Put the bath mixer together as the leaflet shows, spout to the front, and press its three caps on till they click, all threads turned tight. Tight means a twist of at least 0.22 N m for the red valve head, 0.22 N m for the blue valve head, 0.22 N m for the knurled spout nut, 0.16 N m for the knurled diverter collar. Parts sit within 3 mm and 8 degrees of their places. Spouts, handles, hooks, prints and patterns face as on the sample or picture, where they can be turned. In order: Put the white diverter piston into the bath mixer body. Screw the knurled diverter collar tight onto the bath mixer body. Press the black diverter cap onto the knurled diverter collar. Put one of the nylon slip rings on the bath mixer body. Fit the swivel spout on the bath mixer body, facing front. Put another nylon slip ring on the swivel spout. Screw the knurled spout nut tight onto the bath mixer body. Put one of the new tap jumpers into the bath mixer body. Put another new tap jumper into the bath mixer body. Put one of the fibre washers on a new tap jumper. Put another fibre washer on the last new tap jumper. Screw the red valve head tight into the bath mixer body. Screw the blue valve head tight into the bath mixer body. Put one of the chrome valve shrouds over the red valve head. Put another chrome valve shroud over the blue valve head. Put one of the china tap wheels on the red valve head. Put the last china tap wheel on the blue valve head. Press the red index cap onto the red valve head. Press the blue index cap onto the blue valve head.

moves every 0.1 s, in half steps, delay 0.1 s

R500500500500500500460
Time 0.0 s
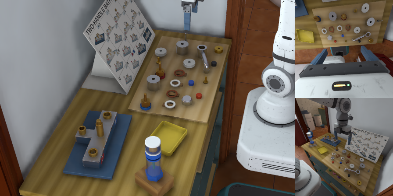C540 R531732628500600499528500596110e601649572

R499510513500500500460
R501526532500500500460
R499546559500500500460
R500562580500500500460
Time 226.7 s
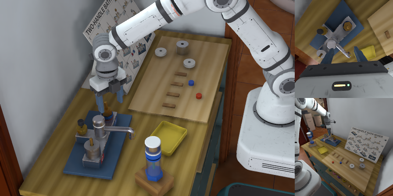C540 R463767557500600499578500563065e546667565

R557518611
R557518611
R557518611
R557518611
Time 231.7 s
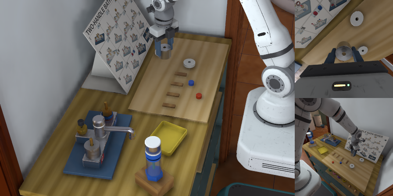C540 R506781648500600501577499564050e563664603

R432472399
R432472399
R434472400497500501500
R435472398
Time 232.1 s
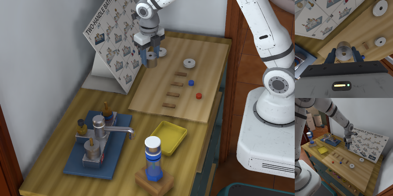C540 R492775627501600501577499564050e560662593

R435470398
R435472398
R434472400
R432472399
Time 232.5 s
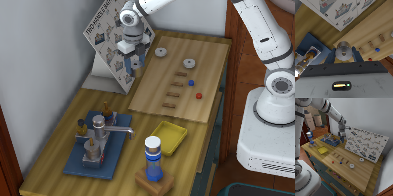C540 R479770606501600500577499564050e556662584

R432472399
R435476398
R437484399
R438494404
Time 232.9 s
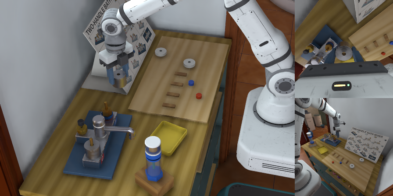C540 R465764585501600500577499564050e549665577

R450510425
R466520449
R484516475
hold
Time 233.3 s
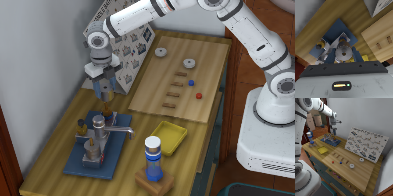C540 R456767571501600500577499564050e542670570

hold
hold
hold
hold
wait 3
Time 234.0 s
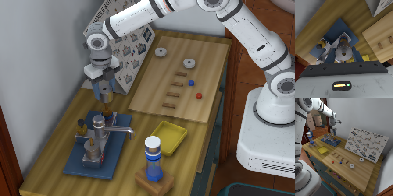C540 R456767570500600500577500564050e541671570

R500516500
R500534500
R500546500
R500544500
R500544500
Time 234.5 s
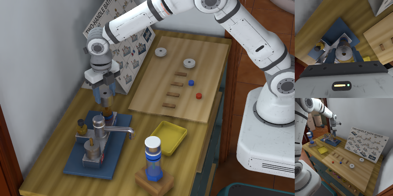C540 R456773570501600500577500564050e539672570

R500546500
R500546500
R500544500
R500538500
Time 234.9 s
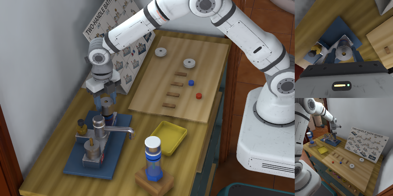C540 R456782570501600500577500564050e535676570

R500528500
R502514501
hold
hold
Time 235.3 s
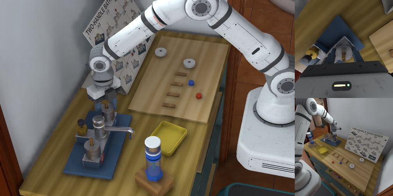C540 R456788570500600500577500564051e533678570

R501500498500500500512
hold
hold
hold
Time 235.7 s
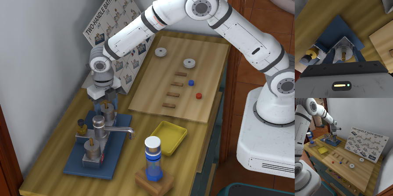C540 R456788570500600500577500564062e533678570

R500486500
R500462500
R504432505
R511408513
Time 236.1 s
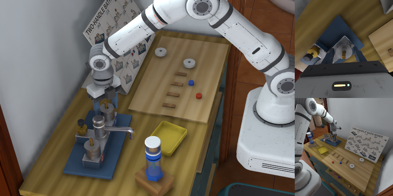C540 R456785570500600500577500564062e534677570

R528414532
R556450560
R576486583
R582506591500498500500
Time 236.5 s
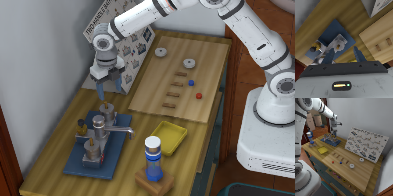C540 R462770577500600500577500564062e544668573

R581512590
R581514590
R581514590
R582514588
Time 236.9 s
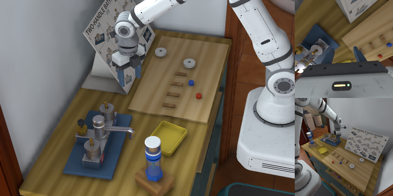C540 R478772595500600499576501565062e555662580

R582514588
R582514588501498498500
R581514590
R581514590
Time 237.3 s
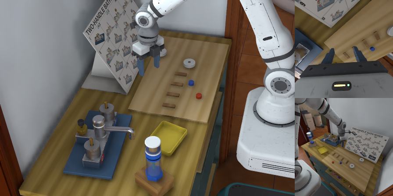C540 R495775614500600499576501565062e563659586

R581514590
R582516591
R581520590
R580526587
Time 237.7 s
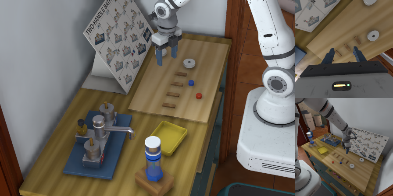C540 R512778632500600499575501566062e570658593

R576538583
R569552577501498498500
R556556565
R539552545
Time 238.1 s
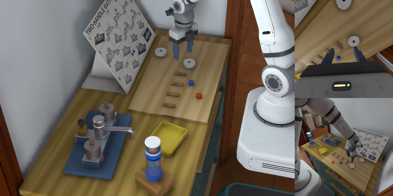C540 R527786649500600499575501566062e572660603

R521536523
R509518509
hold
hold
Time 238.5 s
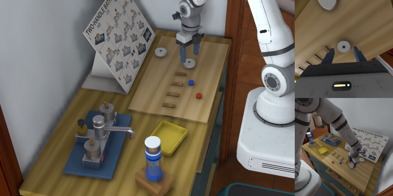C540 R533794655500600499575500566062e571663610

hold
hold
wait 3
R498518499
R498538499
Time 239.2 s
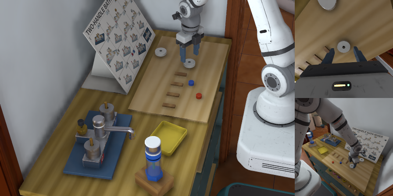C540 R533794656500600500575500566062e571663610

R500546500
R500536500
R500520500
R500508500
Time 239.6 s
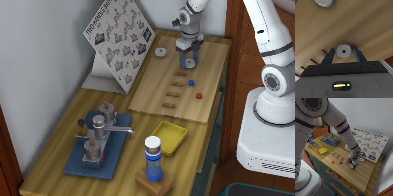C540 R533802655500600500575500566062e567667614

hold
hold
R500498500500500500474
hold
R500500500
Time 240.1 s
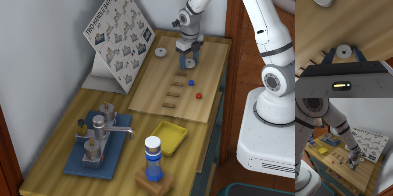C540 R533802656500600500575500566062e567667614

hold
hold
hold
R499496497
R497474494
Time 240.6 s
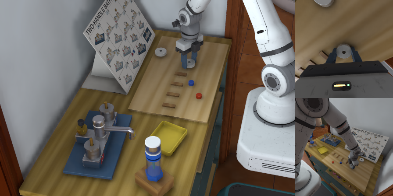C540 R533802656500600500575500566044e567667614

R489452483500500500490
R470442454
R448446424
R436456405
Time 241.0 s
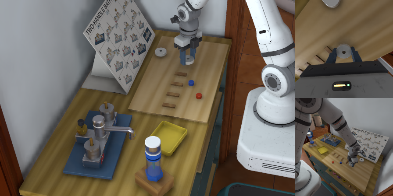C540 R530794651500600500575500566044e569663608

R432464399
R433468397
R432470396499500502500
R432472396
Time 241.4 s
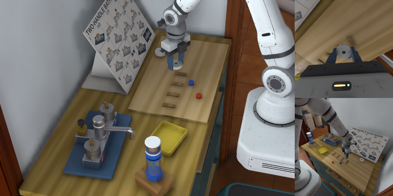C540 R517786631501600500575499566044e568659595

R431470398
R431470398
R431470398
R431472398
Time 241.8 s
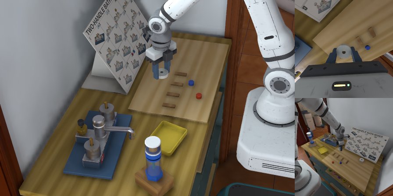C540 R503780610500600500575499566044e565658585

R431472398
R432472396
R432470396
R431470398
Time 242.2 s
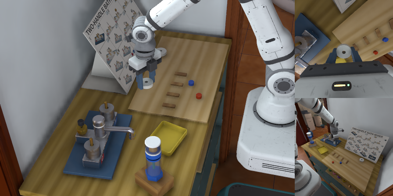C540 R489775589500600500575499566044e561659577

R431470398
R431472398
R432472399
R432470399
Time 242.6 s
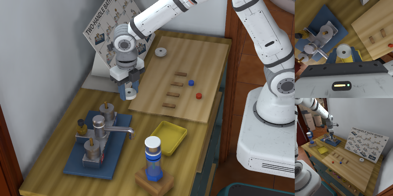C540 R475768568501600500575499566044e554662569

R432470399
R432478396
R432488396
R433510402
